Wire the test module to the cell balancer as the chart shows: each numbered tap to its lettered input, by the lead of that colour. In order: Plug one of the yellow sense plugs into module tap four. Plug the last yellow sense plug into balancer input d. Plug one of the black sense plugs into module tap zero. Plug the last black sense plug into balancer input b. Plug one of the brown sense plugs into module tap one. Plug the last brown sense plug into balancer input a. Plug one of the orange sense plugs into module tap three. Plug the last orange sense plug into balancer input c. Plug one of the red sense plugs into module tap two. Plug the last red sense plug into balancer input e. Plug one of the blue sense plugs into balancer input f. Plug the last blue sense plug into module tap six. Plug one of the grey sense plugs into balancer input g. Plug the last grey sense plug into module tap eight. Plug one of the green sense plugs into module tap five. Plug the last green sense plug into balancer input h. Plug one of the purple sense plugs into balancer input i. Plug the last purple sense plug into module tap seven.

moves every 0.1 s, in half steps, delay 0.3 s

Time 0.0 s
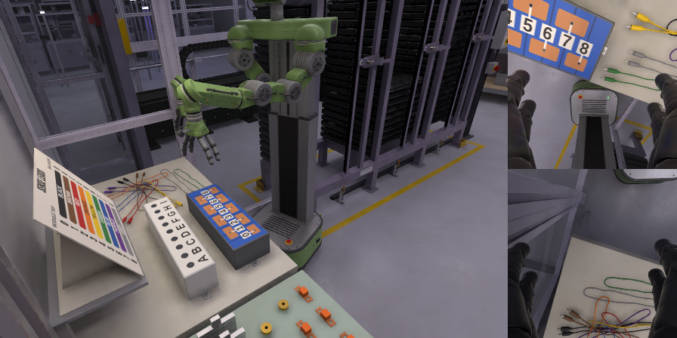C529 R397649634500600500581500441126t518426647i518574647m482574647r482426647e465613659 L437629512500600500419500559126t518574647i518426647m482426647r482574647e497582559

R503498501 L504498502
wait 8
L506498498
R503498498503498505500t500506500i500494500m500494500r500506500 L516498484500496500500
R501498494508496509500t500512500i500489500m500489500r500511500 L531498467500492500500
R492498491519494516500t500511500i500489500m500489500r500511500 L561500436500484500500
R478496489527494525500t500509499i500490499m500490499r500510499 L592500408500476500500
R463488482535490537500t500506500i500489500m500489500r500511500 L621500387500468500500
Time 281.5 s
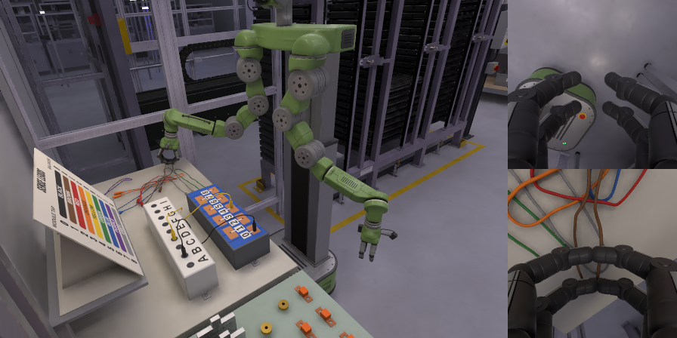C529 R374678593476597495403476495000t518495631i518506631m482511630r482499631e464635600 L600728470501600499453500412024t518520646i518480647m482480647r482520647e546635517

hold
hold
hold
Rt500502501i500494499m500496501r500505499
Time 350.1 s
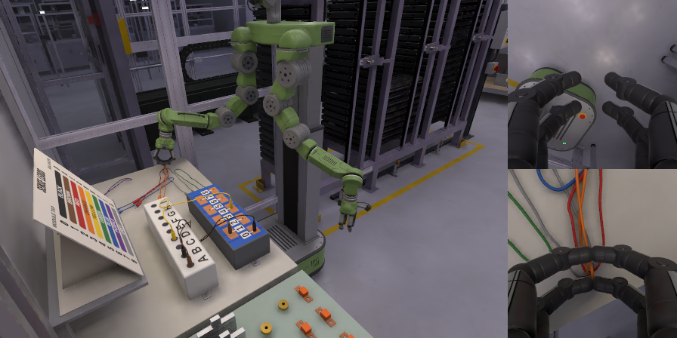C529 R368679592480597489405478478000t518495631i518505632m482506633r482494633e449632632 L591728514501600499452500412024t518520646i518480647m482480647r482520647e538634562

hold
hold
hold
Rt500504500i500491497m500490496r500510496
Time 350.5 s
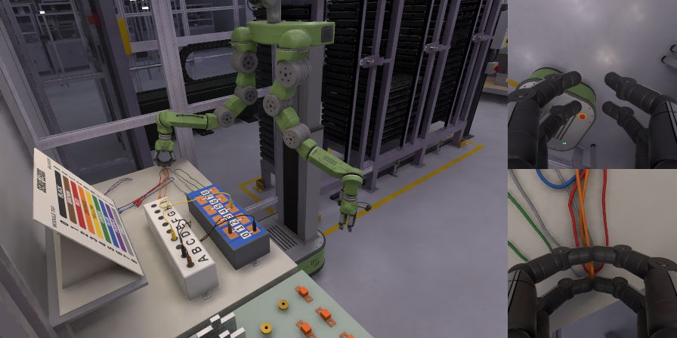C529 R369680592480598491405479478000t518495631i518505632m482506633r482494633e449632632 L591728514501600499452500412024t518520646i518480647m482480647r482520647e538634562

Rt500489510i500509510m500508509r500492509
Rt500462518i500539518m500538517r500461517
Rt500447515i500557514m500562513r500438513
Rt500447504i500551505m500551505r500449505
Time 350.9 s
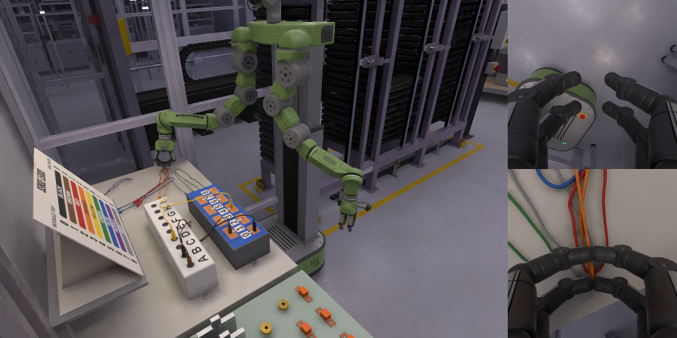C529 R369680592480598491405479478000t518495632i518505633m482506634r482494633e449631632 L591728514501600499452500412024t518520646i518480647m482480647r482520647e538634562

Rt500466497i500531497m500530497r500470497
Ri500518496m500516496r500484496
hold
hold
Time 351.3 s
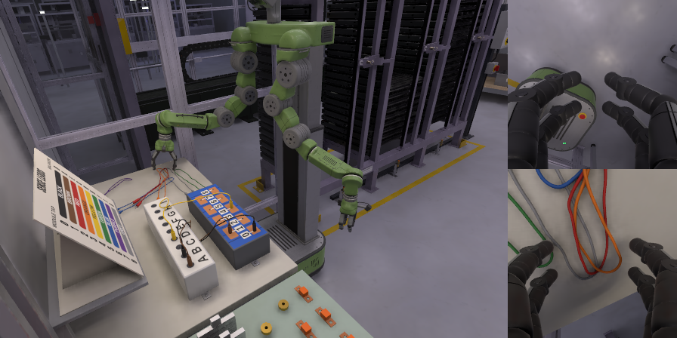C529 R369680592480598491405479478097t518442650i518556651m482558651r482442650e449632632 L591728514501600499452500412024t518520646i518480647m482480647r482520647e538634562

R500480500t500502500i500500499m500500499r500501500
R501464497t500512500i500493500m500493500r500508500
R502456499t500512500i500488500m500489500r500512500
R503462505t500510500i500489500m500489500r500511500
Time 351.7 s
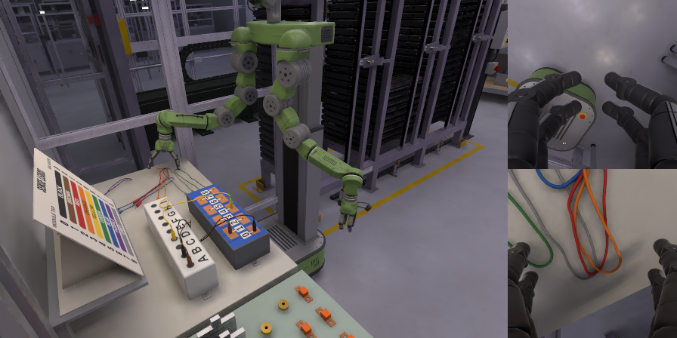C529 R369680592480598491405479478126t518426647i518573647m482574647r482427647e449632632 L591728514501600499452500412024t518520646i518480647m482480647r482520647e538634562

R502476506t500506499i500489499m500489499r500511499
Rt500505500i500489500m500489500r500511500
Rt500505500i500489500m500489500r500511500
Rt500506500i500488500m500488500r500512500
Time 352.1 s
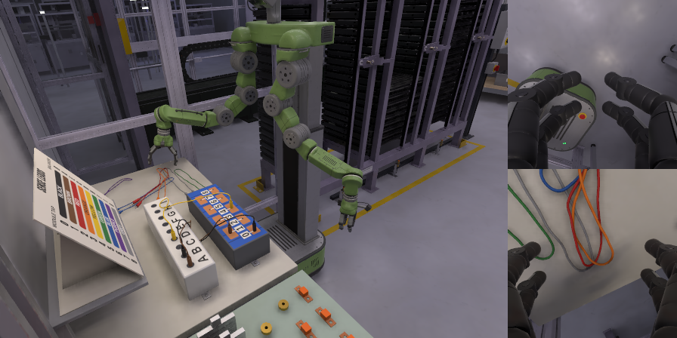C529 R369672592480598491405478478107t518439647i518562647m482563647r482438647e448629631 L591728514501600499452500412024t518520646i518480647m482480647r482520647e538634562

Rt500507500i500488500m500489500r500512500
Rt500508500i500488500m500488500r500512500 B502502501
Rt500508500i500488500m500488500r500512500 B508508506
Rt500508500i500488500m500488500r500512500 B519518513
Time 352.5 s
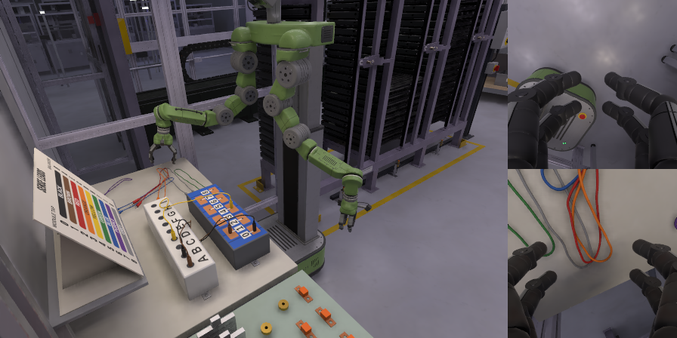C529 R369672592480598491405479478087t518446647i518548647m482549647r482451647e448629631 L591728514501600499452500412024t518520646i518480647m482480647r482520647e538634562

Rt500509500i500488500m500488500r500512500 B530529520
Rt500510500i500488500m500488500r500512500 B538537525
Rt500512500i500488500m500488500r500512500 B542541528
R500500493t500512500i500489500m500488500r500511500 B543542529
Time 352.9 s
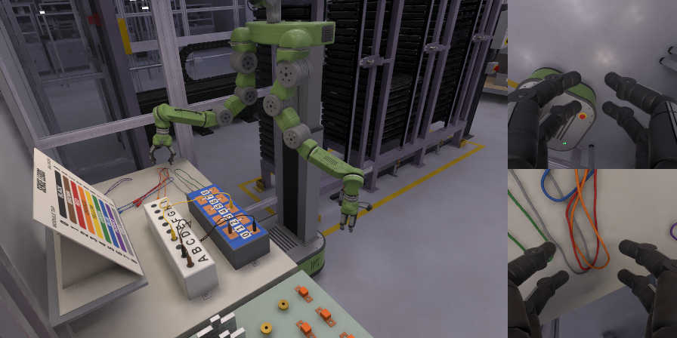C529 R368671583480597490405478476059t518457647i518532647m482534647r482468647e445629619 L592727511500600498454499411024t518520646i518480647m482480647r482520647e538634553

Rt500513500i500494500m500494500r500505500 B540539527
Rt500513500i500496500m500495500r500504500 B534533523
Rt500503499i500495499m500495499r500505499 B525524517
Rt500504498i500490497m500490497r500510497 B514514510
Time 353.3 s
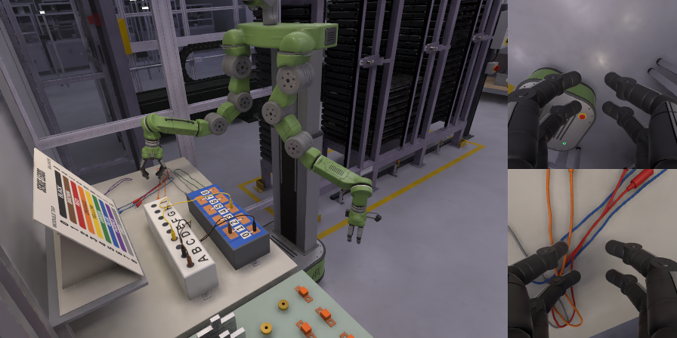C529 R366672544481598490408479468031t518472647i518519647m482520647r482481647e441629589 L595728491501600500461500408024t518520646i518480647m482480647r482520647e538634530

Rt500502500i500499500m500499500r500501500
Rt500506499i500497499m500497499r500503499
Rt500507499i500494498m500494498r500506498
Rt500502501i500504501m500503501r500497501
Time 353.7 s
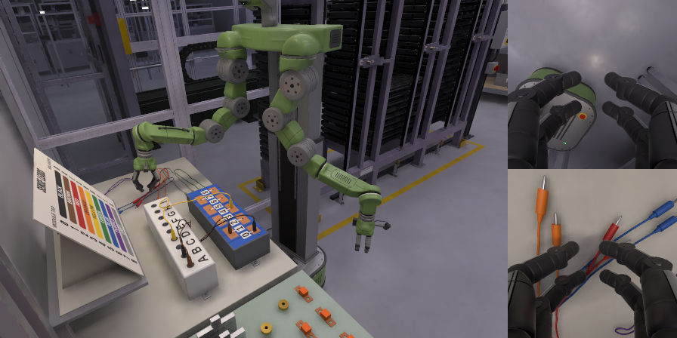C529 R367672526482598489409479464018t518479646i518513646m482514646r482486646e440629577 L598729482501600500465500406024t518520646i518480647m482480647r482520647e539634522

Rt500499501
Rt500498501
hold
hold
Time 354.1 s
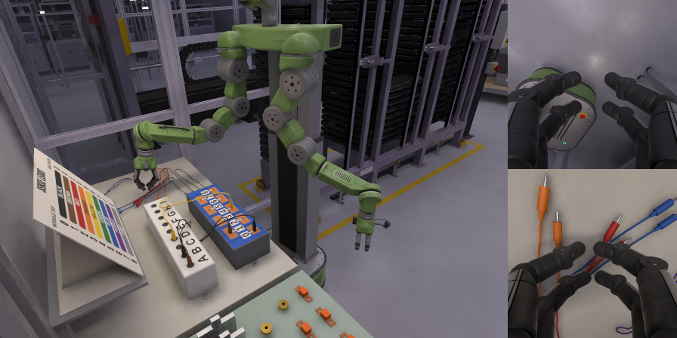C529 R367671527482598488409479464007t518486646i518509645m482510645r482491645e440629577 L598728483501600499465499406024t518520646i518480647m482480647r482520647e539634522

Rr500499500
hold
hold
R504498499495500496500
